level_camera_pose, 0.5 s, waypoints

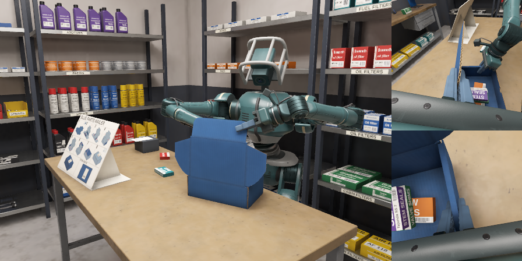R 14 448 1245, -21 91 -36, -86 0 51, 9. L 152 216 1080, -85 39 34, 48 33 81, 2. Base. Camera 1303, 0 20 98, 100 1 0
R504612561479591464414500551009 L538554520415539534548533581002 B500500500

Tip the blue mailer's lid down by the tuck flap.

R504612561479591464414500551000 L541559525405525518531581550000 B499500500
